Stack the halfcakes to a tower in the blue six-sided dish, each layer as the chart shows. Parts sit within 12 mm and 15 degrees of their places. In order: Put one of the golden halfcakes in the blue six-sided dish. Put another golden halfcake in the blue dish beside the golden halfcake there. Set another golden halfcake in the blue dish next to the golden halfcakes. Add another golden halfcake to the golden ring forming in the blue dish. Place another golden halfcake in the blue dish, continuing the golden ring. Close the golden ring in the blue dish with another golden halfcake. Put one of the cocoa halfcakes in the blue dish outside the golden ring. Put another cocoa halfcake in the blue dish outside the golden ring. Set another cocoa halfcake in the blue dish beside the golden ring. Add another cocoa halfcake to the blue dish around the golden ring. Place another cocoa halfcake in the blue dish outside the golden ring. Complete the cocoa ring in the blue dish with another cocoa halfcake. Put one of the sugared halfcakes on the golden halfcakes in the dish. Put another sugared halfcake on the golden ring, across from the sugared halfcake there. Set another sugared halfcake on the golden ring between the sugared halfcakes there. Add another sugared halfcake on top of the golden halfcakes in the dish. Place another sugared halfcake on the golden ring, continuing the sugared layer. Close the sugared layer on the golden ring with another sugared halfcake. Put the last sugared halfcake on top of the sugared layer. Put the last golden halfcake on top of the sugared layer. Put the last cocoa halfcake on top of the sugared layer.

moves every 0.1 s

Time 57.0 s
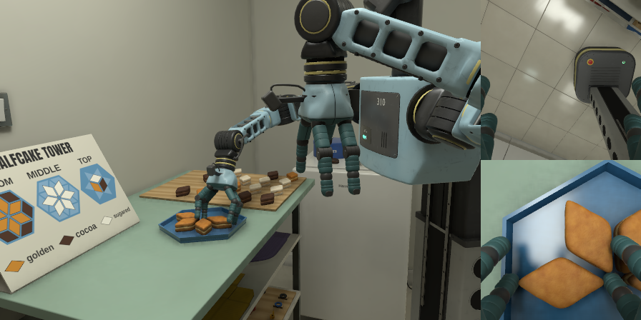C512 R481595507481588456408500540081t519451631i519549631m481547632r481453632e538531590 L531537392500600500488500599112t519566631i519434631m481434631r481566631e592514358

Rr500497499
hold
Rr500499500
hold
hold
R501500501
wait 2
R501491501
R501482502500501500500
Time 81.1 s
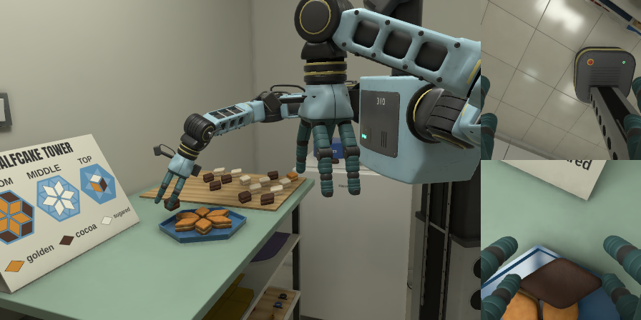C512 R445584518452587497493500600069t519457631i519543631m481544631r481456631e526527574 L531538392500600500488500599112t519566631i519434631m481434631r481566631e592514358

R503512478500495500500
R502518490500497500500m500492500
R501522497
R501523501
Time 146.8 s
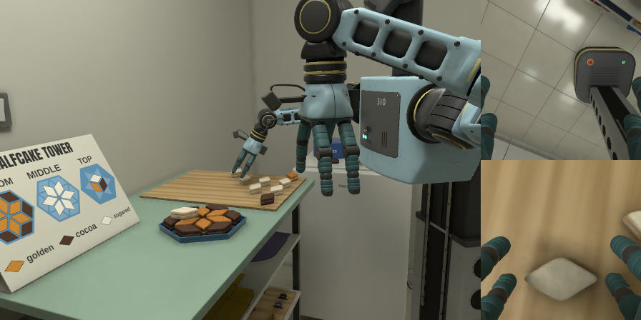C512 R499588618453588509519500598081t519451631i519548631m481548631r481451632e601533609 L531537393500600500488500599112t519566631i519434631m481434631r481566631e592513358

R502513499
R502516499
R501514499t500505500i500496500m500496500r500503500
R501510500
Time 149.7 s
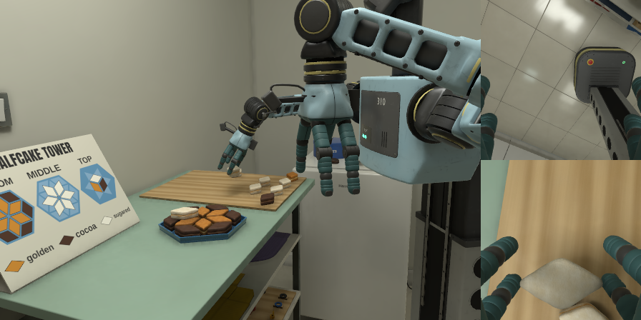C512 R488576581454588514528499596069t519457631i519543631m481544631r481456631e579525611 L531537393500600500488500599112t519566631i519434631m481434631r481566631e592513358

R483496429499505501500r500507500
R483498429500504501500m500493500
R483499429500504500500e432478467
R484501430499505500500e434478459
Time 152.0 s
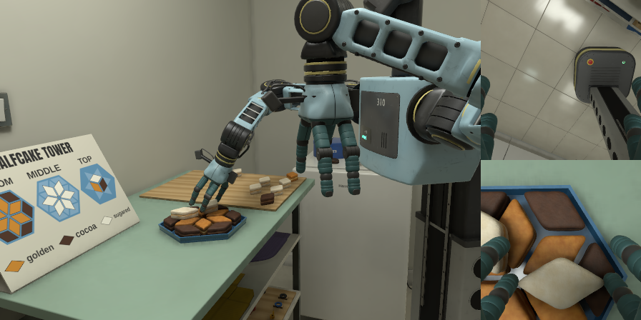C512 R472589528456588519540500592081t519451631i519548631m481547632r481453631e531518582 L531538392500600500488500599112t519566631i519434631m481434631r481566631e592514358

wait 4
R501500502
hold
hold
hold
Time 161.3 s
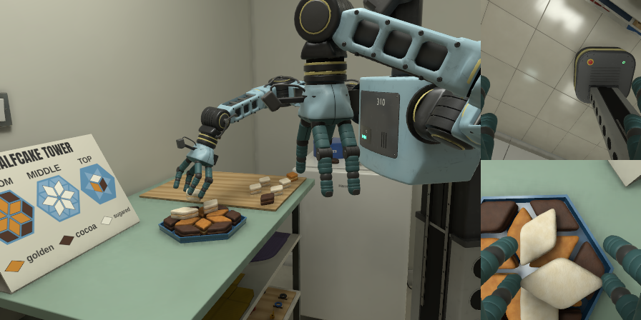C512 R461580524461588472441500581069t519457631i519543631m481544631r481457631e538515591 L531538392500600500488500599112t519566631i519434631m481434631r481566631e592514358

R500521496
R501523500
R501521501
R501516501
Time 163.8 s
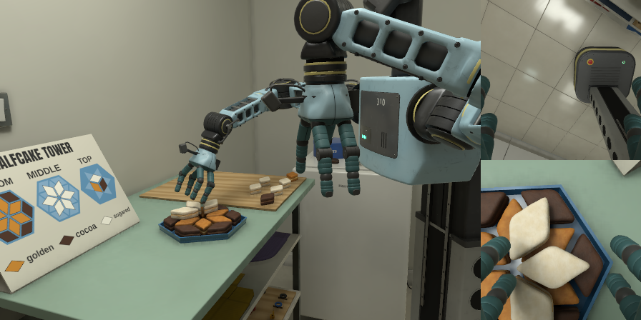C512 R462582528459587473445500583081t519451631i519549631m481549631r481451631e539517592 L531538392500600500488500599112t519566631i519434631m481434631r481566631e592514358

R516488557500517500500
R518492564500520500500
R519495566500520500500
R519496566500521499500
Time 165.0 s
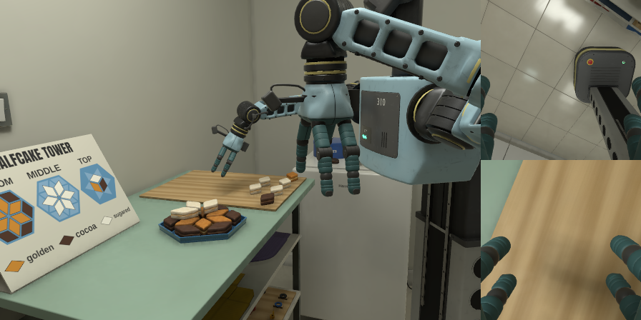C512 R481580592451587503508501600081t519451631i519549631m481549631r481451631e581525611 L531537393500600500488500599112t519566631i519434631m481434631r481566631e592514358

R519503566501519499500e527513501
R520504566501519499500
R520504566500518500500
R520505566500518500500
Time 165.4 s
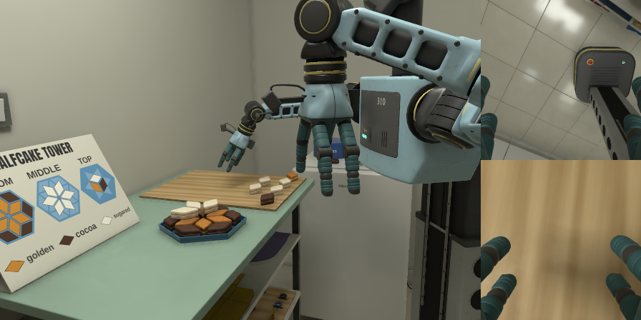C512 R488581614453587513529501596081t519451631i519549631m481549631r481451631e590529611 L531537393500600500488500599112t519566631i519434631m481434631r481566631e592513358

R520507564501517500500
R518508558501515500500e511504499
R515509549501512500500e508504499
R512508536501508500500e505504499
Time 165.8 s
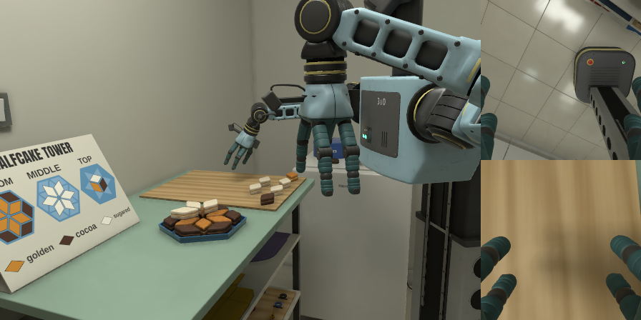C512 R494584632456587520544501590081t519451631i519549631m481549631r481451631e594531611 L531537393500600500488500599112t519566631i519434631m481434631r481566631e592513358

R508507525
R505504513501502500500
R503502506
hold
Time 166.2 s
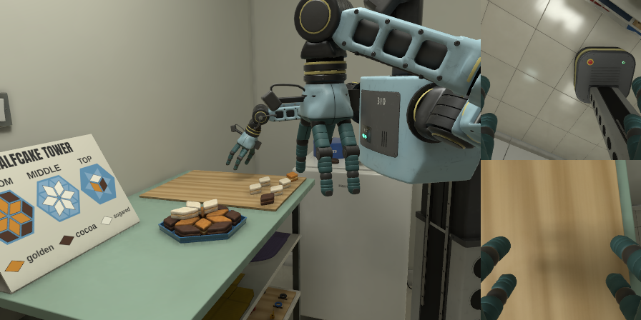C512 R496586637457587522546500589081t519451631i519549631m481549631r481451631e595531611 L531537393500600500488500599112t519566631i519434631m481434631r481566631e592513358

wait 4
R501499499
hold
hold
R501499499 B500503500
B498513500
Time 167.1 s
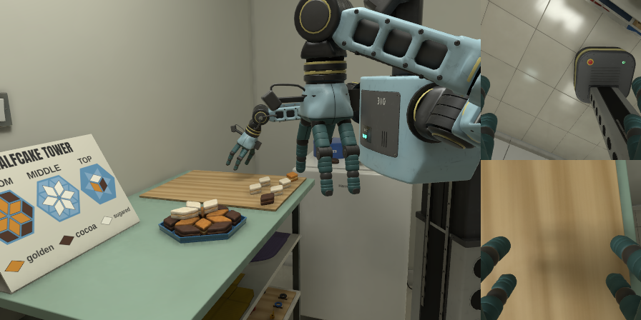C512 R496586637457587522546500589081t519451631i519549631m481549631r481451631e595531610 L531537392500600500488500599112t519566631i519434631m481434631r481566631e592513358

B496528500
B494543500
R503494493 B493554500
B492560500
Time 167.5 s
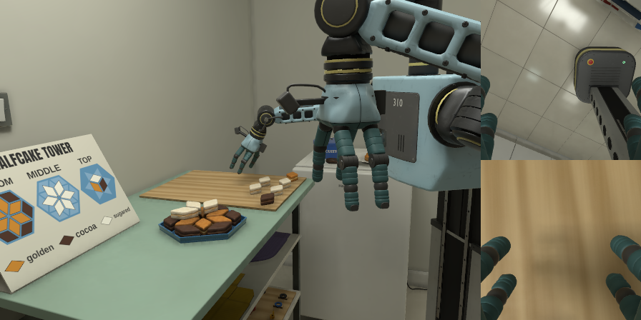C512 R501585618457587522546500589081t519451631i519549631m481549631r481451631e599531595 L536537374500600500488500599112t519566631i519434631m481434631r481566631e597514343

B492563500
B492561499
B493555499
B494544500
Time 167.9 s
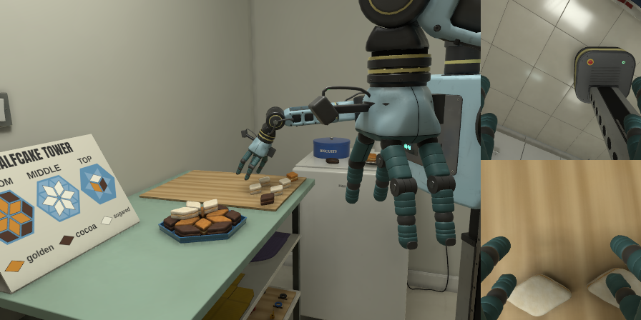C512 R507585594457587523546500589081t519451631i519549631m481549631r481451631e605531571 L542538350500600500489500599112t519566631i519434631m481434631r481566631e602513318

B496532500
B498517500
hold
hold
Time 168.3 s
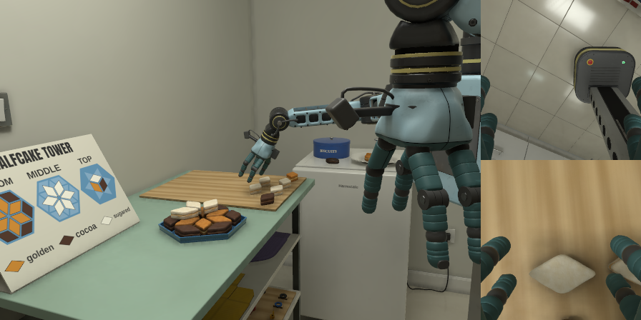C512 R508585588457587523546500589081t519451631i519549631m481549631r481451631e607531562 L543538344500600500488500599112t519566631i519434631m481434631r481566631e604513310

hold
hold
hold
hold
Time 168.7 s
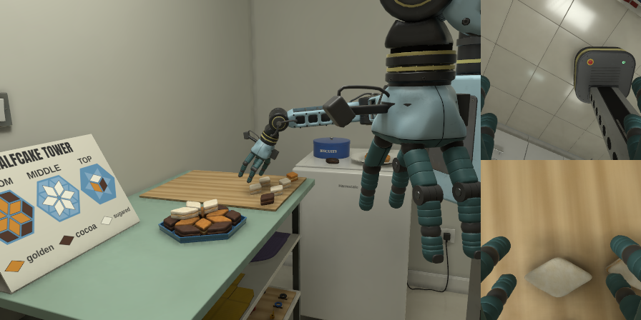C512 R508585589457587523546500589081t519451631i519549631m481549631r481451631e607531563 L543537344500600500488500599112t519566631i519434631m481434631r481566631e604513310

hold
hold
hold
hold
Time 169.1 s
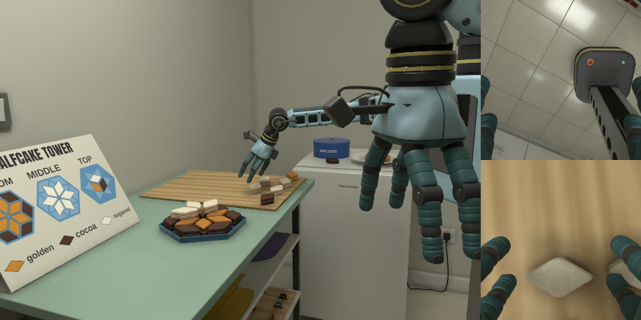C512 R508586589457587522546500589081t519451631i519549631m481549631r481451631e607531562 L543537345500600500488500599112t519566631i519434631m481434631r481566631e604513310

hold
R501501499
R501510498
R500520498
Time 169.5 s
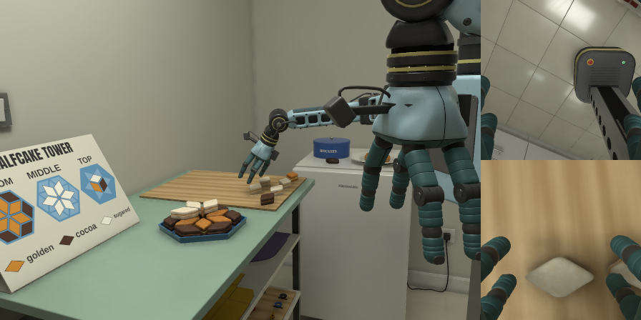C512 R508587589457587522546500589081t519451631i519549631m481549631r481451631e607531562 L543537344500600500488500599112t519566631i519434631m481434631r481566631e604513310

R501524498
R501521498t500505500i500496500m500495500r500505500
R501514499
Rt500505500m500495500r500505500
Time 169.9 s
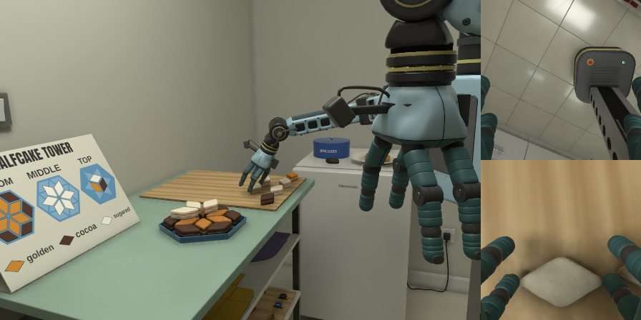C512 R508594588457587523546500589074t519455631i519546631m481546631r481454631e606530563 L543537344500600500488500599112t519566631i519434631m481434631r481566631e604513310

Rt500501500i500499500r500502500
R501499500t500503500i500494500m500493500r500507500
R501491500t500503500m500492500
R501483500t500504500i500494500m500491500r500509500
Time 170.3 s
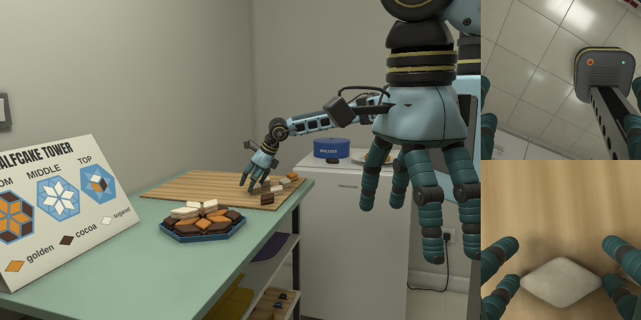C512 R508593588457587522546500589066t519458631i519541631m481544631r481455631e606530563 L543537344500600500488500599112t519566631i519434631m481434631r481566631e604513310

R501478499t500499500i500501500m500498501r500502501
R501478499
R501484499m500498500r500502500
Rr500503500
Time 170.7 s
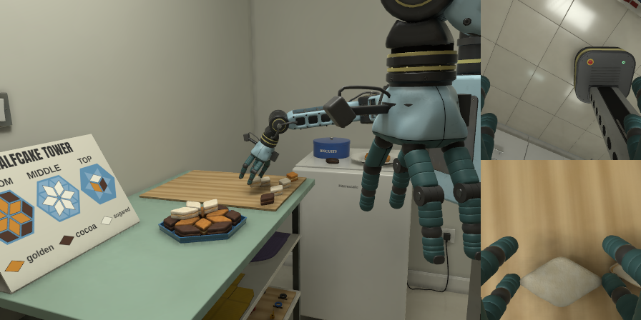C512 R508587588457587523546500589068t519457631i519542631m481545631r481455631e607530563 L543537344500600500488500599112t519566631i519434631m481434631r481566631e604513310

Rm500497500
Rr500504500
Rm500496500
hold
R500495498r500505500e498502500
R498489494m500495500e498502500
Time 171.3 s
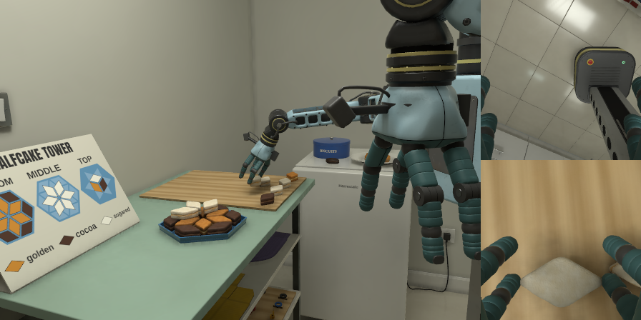C512 R508586588457587522546500589069t519457631i519542631m481545631r481456631e607530563 L543537344500600500488500599112t519566631i519434631m481434631r481566631e604513310

R494483486e496502500
R489480475500499500500
R483480463m500495500r500505500
R477482452m500494500r500506500
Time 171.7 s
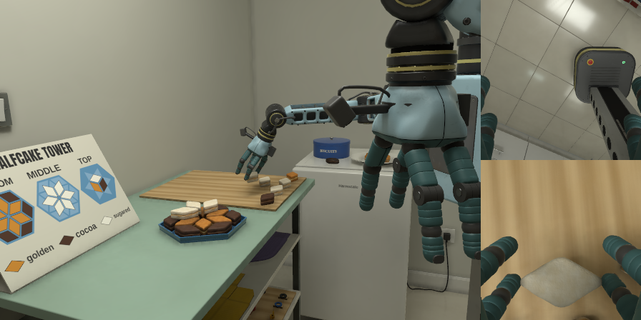C512 R505581582457587522546500589069t519457631i519542631m481544631r481456631e605530563 L543537345500600500488500599112t519566631i519434631m481434631r481566631e604513310

R474485445500499500500
R472488442500498500500
R472490441m500494500
R472492440
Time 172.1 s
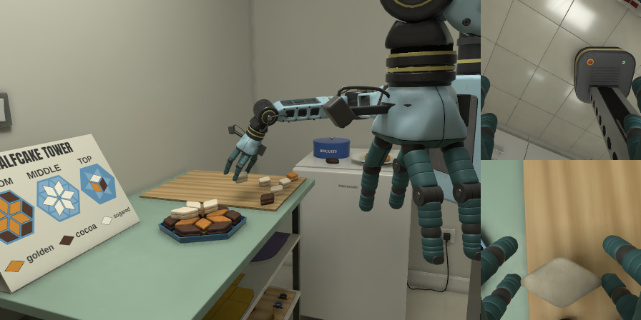C512 R495577564457587522544499590069t519457631i519542631m481544631r481456631e594526563 L543537344500600500488500599112t519566631i519434631m481434631r481566631e604513310

R472494440499498500500m500493500r500507500
R472496440
R471497440500498500500
R471498440e451484481
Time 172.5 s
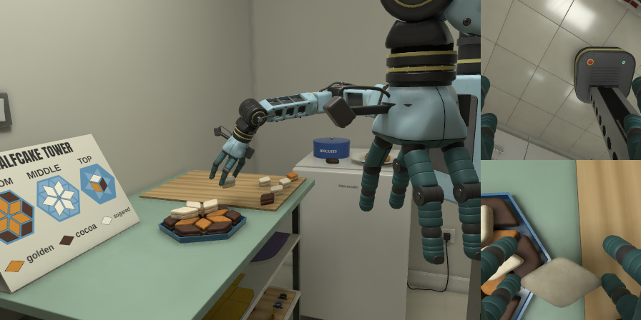C512 R484575545457588521543500590069t519457631i519542631m481544631r481456631e580521561 L543537344500600500488500599112t519566631i519434631m481434631r481566631e604513310

R471499439500498501500e450483477
R472500440m500492501
R472501440499498501500
R472504441m500492500r500508499
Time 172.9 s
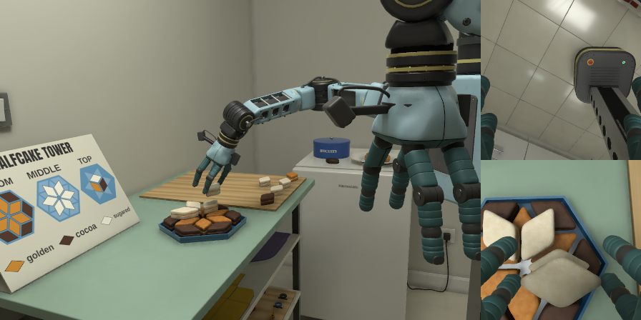C512 R474576526456587521542499591069t519457631i519542631m481544631r481456631e563516553 L543537344500600500488500599112t519566631i519434631m481434631r481566631e604513310

R474505444499498500500
R477507451
R482507461r500508500
R488506472
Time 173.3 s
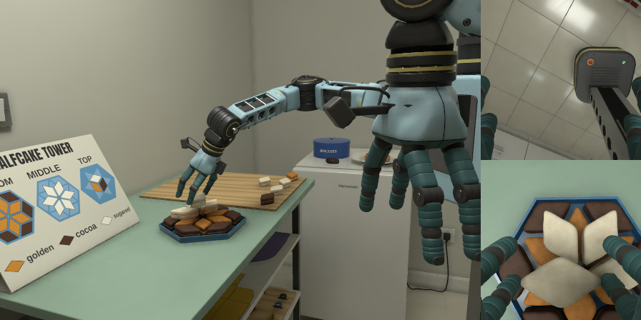C512 R465578509456588520540500592069t519457631i519542631m481544631r481456630e550515543 L543538344500600500488500599112t519566631i519434631m481434631r481566631e604513310

R493505483
hold
hold
hold
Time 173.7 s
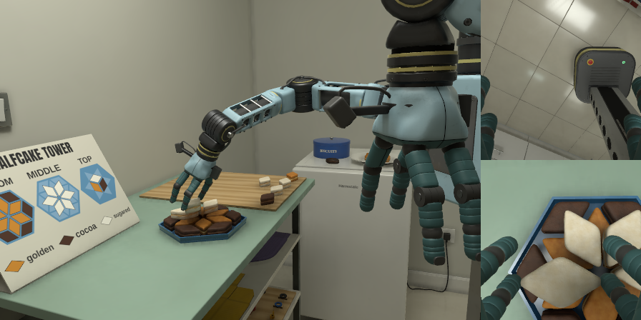C512 R463579505456588519540500592069t519457631i519542631m481543631r481456630e547515539 L543537344500600500488500599112t519566631i519434631m481434631r481566631e604513310

R501499500r500509501
hold
Rm500492500
hold
R501499501m500491499
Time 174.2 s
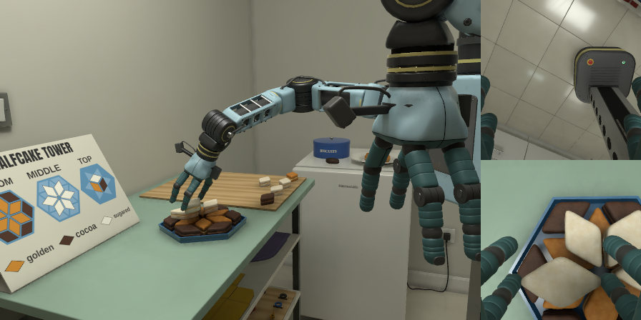C512 R463579505456588519540500592069t519457631i519542631m481544631r481457631e547515539 L543538344500600500488500599112t519566631i519434631m481434631r481566631e604513310

R501499502
hold
hold
hold
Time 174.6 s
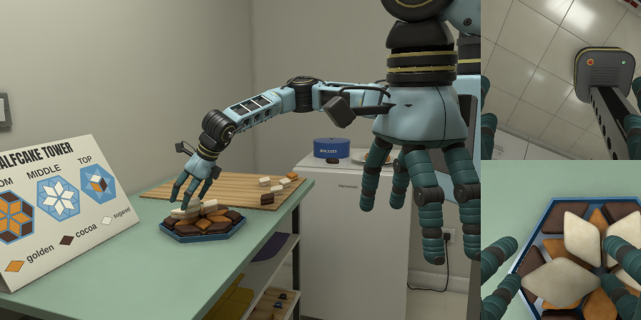C512 R463579505456588519540500592069t519457631i519542631m481543631r481456631e547515540 L543537344500600500488500599112t519566631i519434631m481434631r481566631e604513310

R502508501
R502516501m500491500r500510500
R501522501e496506496
R501523500e496504495
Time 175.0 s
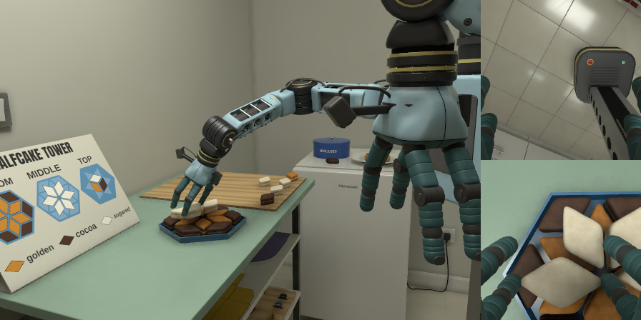C512 R463584505456588519540500592069t519457631i519542631m481543631r481456631e547517539 L543537344500600500488500599112t519566631i519434631m481434631r481566631e604513310

R501518500e496503495
R501513500500499500500t500494500i500507500m500497501r500504500
R501506500m500499501r500502500
Rm500499501r500501500
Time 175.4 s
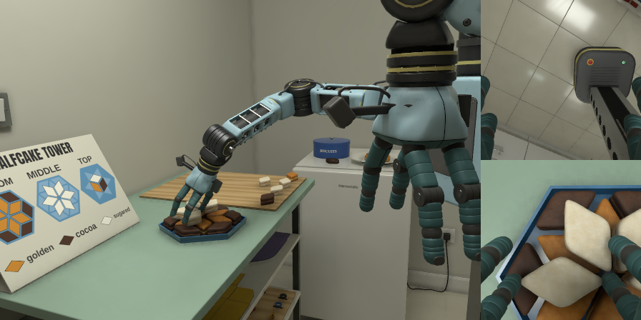C512 R462588505456588519539500592079t519452631i519548632m481545631r481456631e546517538 L543538344500600500488500599112t519566631i519434631m481434631r481566631e604514310

Rm500499501r500501500
Rm500500501r500500501
Rr500499501
Rm500501500r500498500
Rr500498500
Rm500502500r500497500
Rm500502500r500497500
Rm500502499r500498499
R501495501
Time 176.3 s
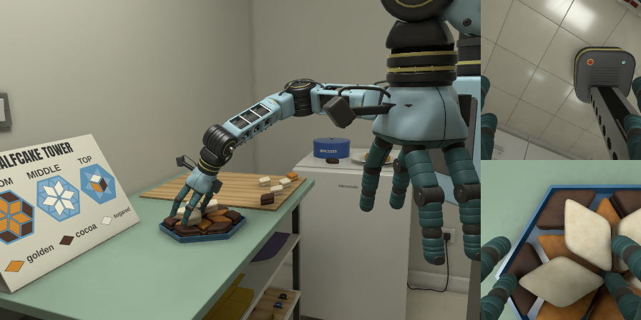C512 R463589505456588519539500592081t519451631i519549632m481548632r481452631e546517538 L543538344500600500488500599112t519566631i519434631m481434631r481566631e604514310

R501486501
R506480507
R514478518
R524481532500499500500
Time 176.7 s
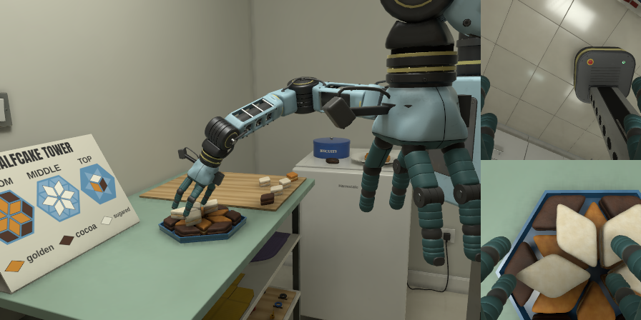C512 R465583508455588519539500592081t519451631i519549632m481549631r481451631e548516541 L543538344500600500488500599112t519566631i519434631m481434631r481566631e604514310

R532485545500498500500
R538491554500498500500
R541495558500498500500
R542497559500498500500
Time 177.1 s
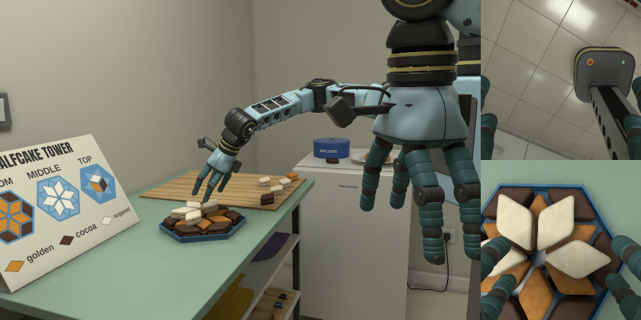C512 R477580524454587518537500593081t519451631i519549632m481549631r481451631e564517553 L543537344500600500488500599112t519566631i519434631m481434631r481566631e604514310

R542498559500498499500
R543499559500498499500
R543499559501498499500
R543500559501498500500
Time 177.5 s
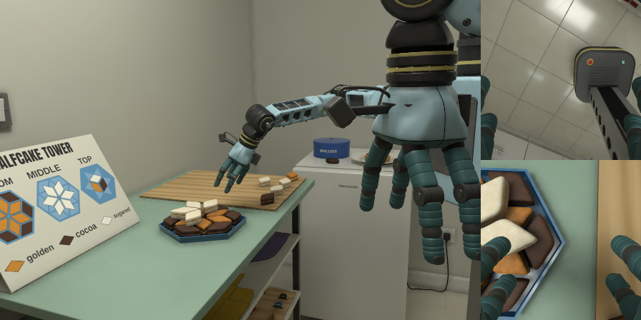C512 R491579543454587516534500594081t519451631i519549632m481549631r481451631e585524562 L543537344500600500488500599112t519566631i519434631m481434631r481566631e604514310

R542501559501498500500
R542502559
R542503559500498499500e554519497
R542503558
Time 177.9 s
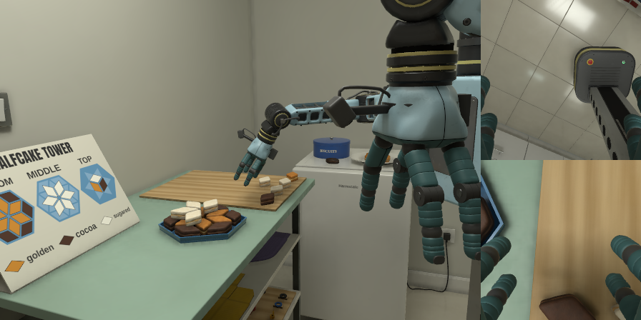C512 R505580562454587516532500595081t519451631i519549632m481549631r481451631e605530563 L543537344500600500488500599112t519566631i519434631m481434631r481566631e604514310

R542504558500498500500
R542506558
R542506558501498500500e535510490
R542508558e530509490
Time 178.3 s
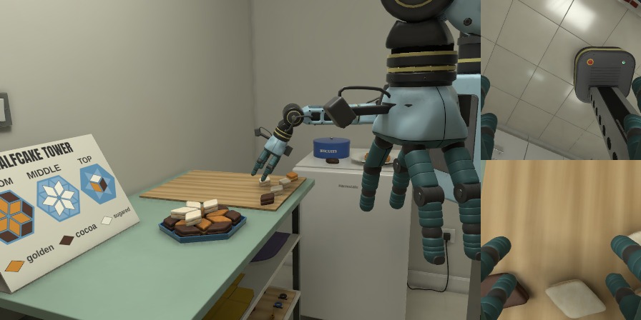C512 R519582580454587514530500595081t519451631i519549632m481549631r481451631e619534559 L543538344500600500488500599112t519566631i519434631m481434631r481566631e604513310

R541509558501498500500e525510490
R539511554
R534512547500499500500
R527512537
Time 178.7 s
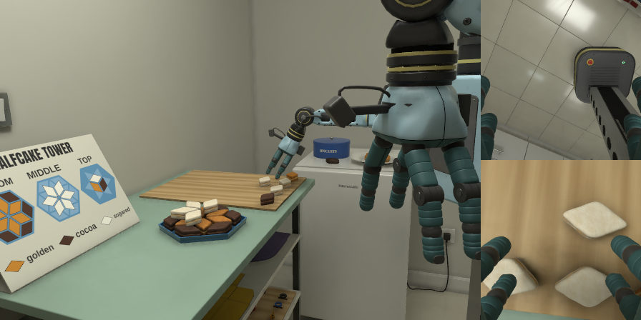C512 R532586597453587513528500596081t519451631i519549632m481549631r481451631e626537556 L543537345500600500488500599112t519566631i519434631m481434631r481566631e604513310

R519511526
R512509515
R507505507
hold
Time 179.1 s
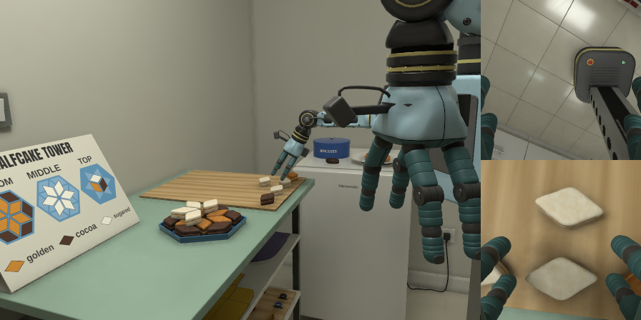C512 R536588602453587514528500596081t519451631i519549632m481549631r481451631e627537556 L543537345500600500488500599112t519566631i519434631m481434631r481566631e604513310

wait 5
R500499499
hold
hold
R500507499500499500500
